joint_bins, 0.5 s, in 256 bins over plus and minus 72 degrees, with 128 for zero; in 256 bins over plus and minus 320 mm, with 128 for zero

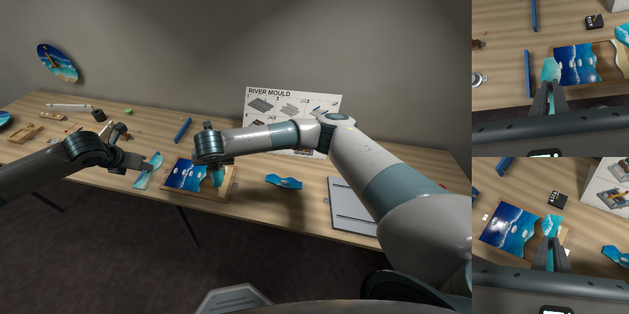R joints 71 17 -89 113 -137 98 99, 590 -11 130, 46 -6 -89, -12 -99 0, 12. L joints 59 56 -70 122 -127 72 44, 607 247 148, 45 -18 -88, -37 -93 0, 12. Torso joints 828. Base. Camera 134 -10 700, 64 -11 -76, -16 -99 0

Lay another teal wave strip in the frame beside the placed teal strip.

125 116 118 104 125 120 141 0 128 128 128 128 128 128 128 1 128 128 128 128
